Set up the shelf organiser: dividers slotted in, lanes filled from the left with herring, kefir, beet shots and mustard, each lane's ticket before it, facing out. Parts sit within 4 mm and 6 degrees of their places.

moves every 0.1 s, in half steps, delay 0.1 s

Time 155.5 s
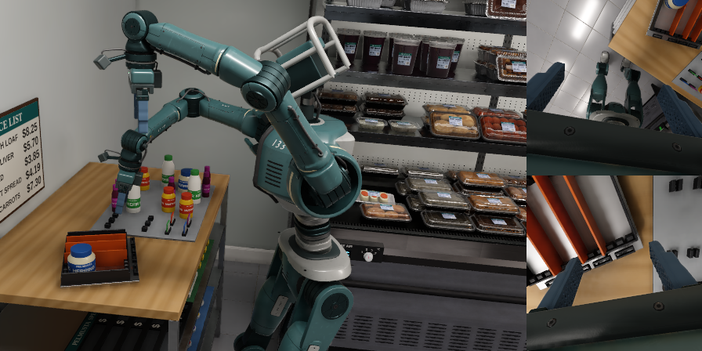C521 R405684636481598501494498600079e450611697 L438590544500600500472500596110e507559526

R533494605499522498500
R534494607500522500500
R534494607500522500500
R534496607502522499500
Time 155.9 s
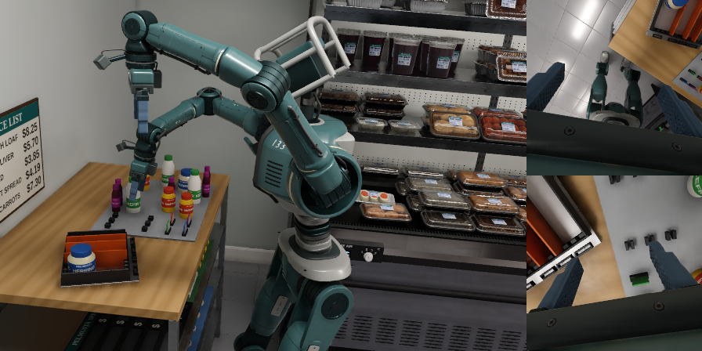C521 R412682658482598503510499600079e463612715 L438590544500600500472500596110e507559526

R533498605502524499500
R533498605500524500500
R533498605500522500500
R534498607500522500500
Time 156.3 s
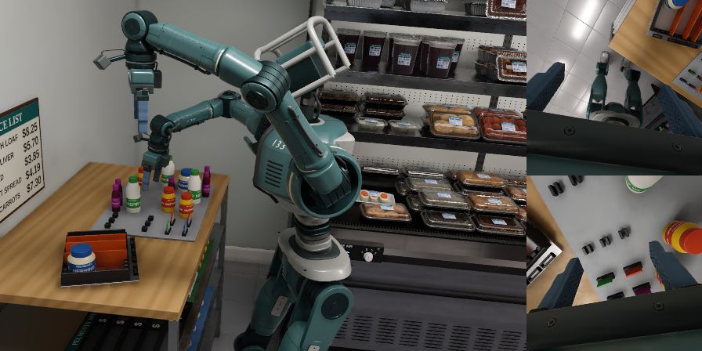C521 R419682680483598506526499596079e480617728 L438590544500600500472500596110e507559526

R534498607502522499500
R532498608502522499500e586532523
R534500607502520499500e582536518
R533500605500520500500
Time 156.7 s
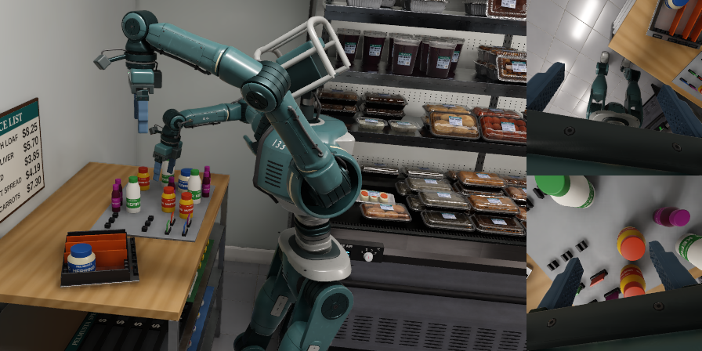C521 R427681702484598509541499591079e498623735 L438590544500600500472500596110e507559526

R534500607500518500500
R534500607502516499500
R534500607503516501500e558522500
R533500605501514502500e552522497
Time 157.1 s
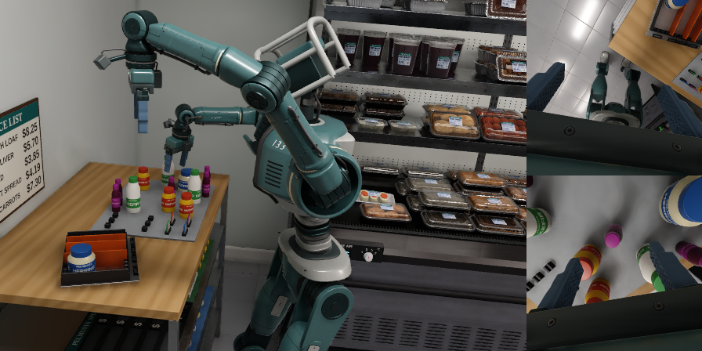C521 R434681724485598511552498586079e513629737 L438590544500600500472500596110e507559526

R533500605500512500500e544518496
R532500603502508499500e533512496
R526500586502506499500
R521500567
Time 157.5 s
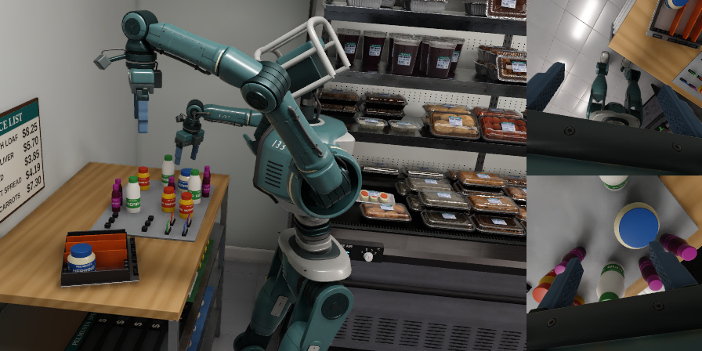C521 R441681747486598512558499581079e524633736 L438590544500600500472500596110e507559526

R512500538
hold
hold
hold
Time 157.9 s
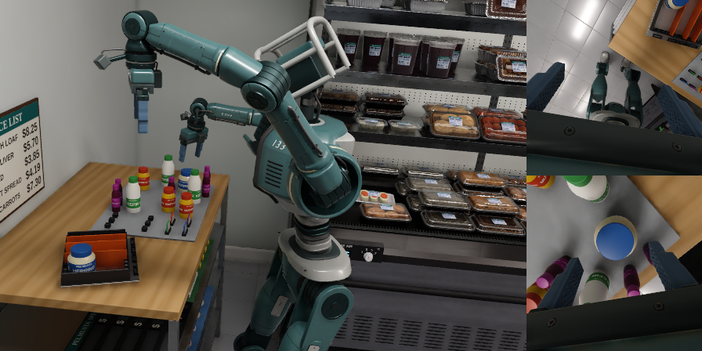C521 R443681752486598512559498581079e525632736 L438590544500600500472500596110e507559526

hold
R497520503
R493540505
R493556505e497508499
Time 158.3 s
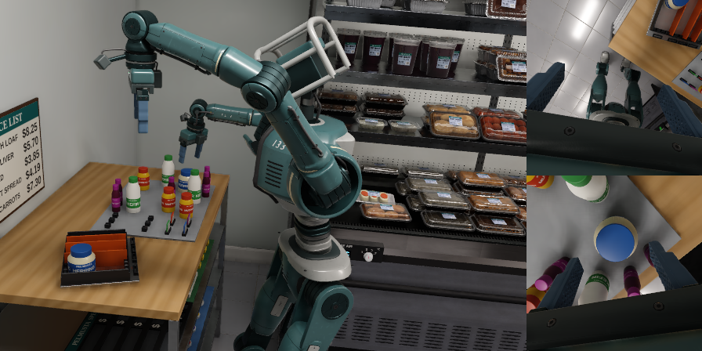C521 R442685753486598512559498581079e524632736 L438590544500600500472500596110e507559526

R495558504498498501500
R497552503
R498540501500500500474
R499524498
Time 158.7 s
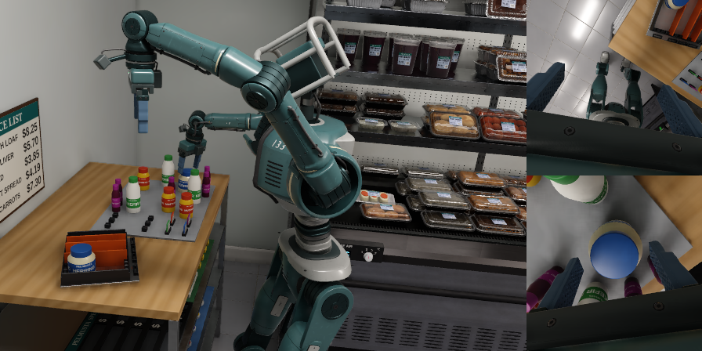C521 R442695753486598511558499581079e524633736 L438590544500600500472500596110e507559526

R500512500
hold
hold
hold
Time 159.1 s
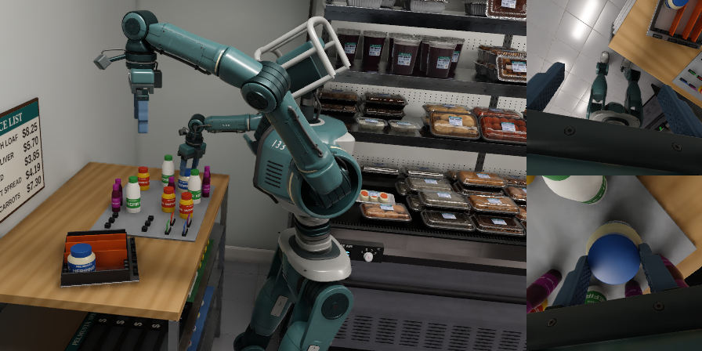C521 R442697753486598512558498581056e523633736 L438590544500600500472500596110e507559526

hold
R500500500500500500496
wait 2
R496478491
R492456479e500500500
R484426463e494500500
R480408452e485498501
R477400445501496502500
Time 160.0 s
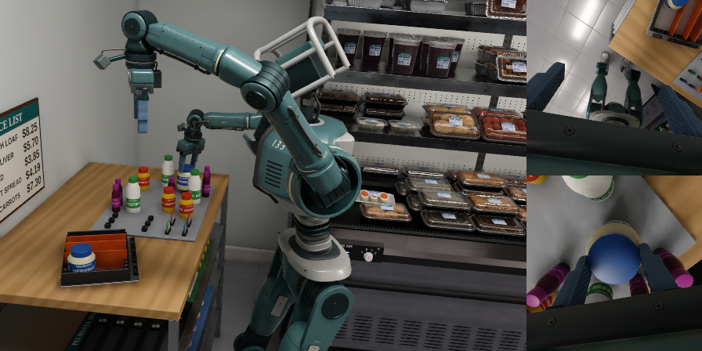C521 R440690750487598512558498581056e523633736 L438590545500600500472500596110e507559526

R477404440501494502500
R476418432500492500500
R474438424500492500500
R469464411500488500500e455490500
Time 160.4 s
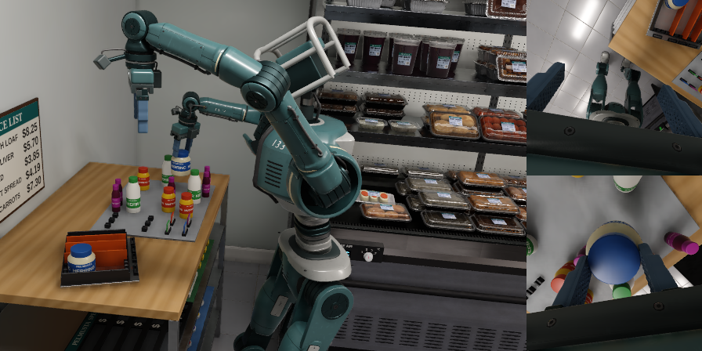C521 R435671737486598512556498583056e517630737 L438590545500600500472500596110e507559526

R466488399500486500500
R466500393498484501500
R468506392498482501500
R470506392501480502500
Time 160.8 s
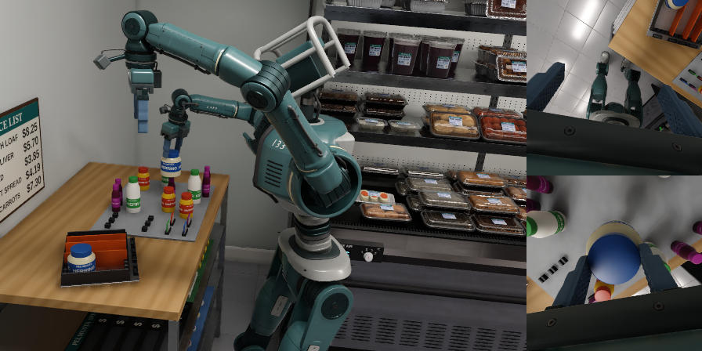C521 R429668718485598510548498588056e507626736 L438590545500600500472500596110e507559526

R472508393501478502500
R472506393500478500500
R474506392500476500500
R476506391500476500500
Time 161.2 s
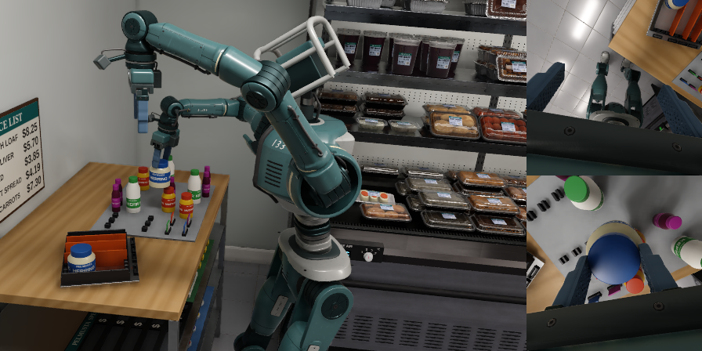C521 R422670696483598508534498594056e494621734 L438590544500600500472500596110e507559526

R478508391500476500500
R478506391498476501500
R480506390498476501500e423470450
R483506391500476500500
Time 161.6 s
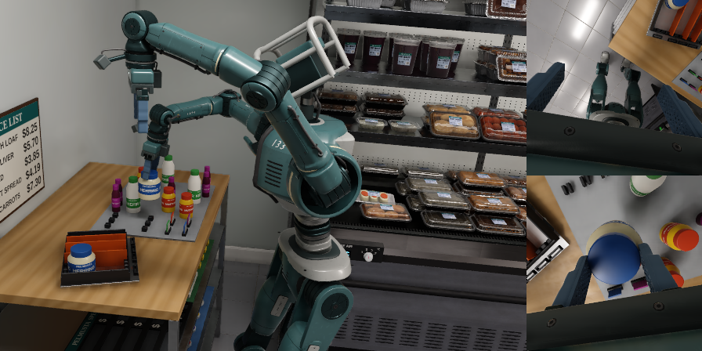C521 R417673673482598505517498598056e477616726 L438590544500600500472500596110e507559526

R483506391501476502500
R486508390500476500500
R489506391500478500500
R489506391498478501500
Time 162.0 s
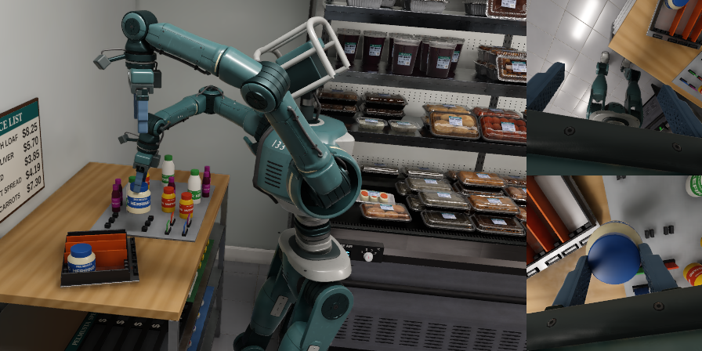C521 R414675650482598502500498600056e462611714 L438590544500600500472500596110e507559526

R491506390499480503500
R493508390500480500500e446494413
R492506388500482500500e452490407
R494506389498484501500
